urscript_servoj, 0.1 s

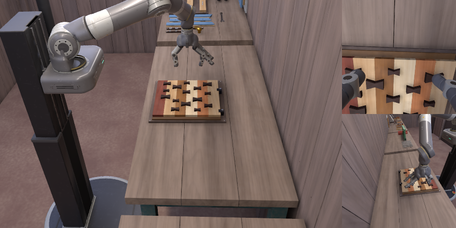R joints -10 69 54 82 137 -70 -82, 534 430 141, 2 0 -100, 100 -1 2, 110, tips 0 -67 176, 30 124 158, 0 65 178, -30 125 157. Torso joints 956. Base. Camera 577 -1273 1077, -7 80 -60, 100 6 -4
servoj([-0.1729, 1.2076, 0.9408, 1.4394, 2.3962, -1.2260, -1.4265])
rq_move(72)
set_thumb([0.000, -0.067, 0.176])
set_index([0.030, 0.124, 0.158])
set_middle([0.000, 0.065, 0.178])
set_ring([-0.030, 0.125, 0.157])
set_torso([0.956])
set_base([0.000, 0.000, 0.0000])

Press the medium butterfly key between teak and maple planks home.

servoj([-0.2889, 1.2288, 0.9499, 1.3162, 2.4544, -1.2982, -1.3941])
rq_move(70)
set_thumb([0.000, -0.068, 0.176])
set_index([0.030, 0.126, 0.156])
set_middle([0.000, 0.066, 0.178])
set_ring([-0.030, 0.124, 0.157])
set_base([0.000, 0.000, 0.0003])
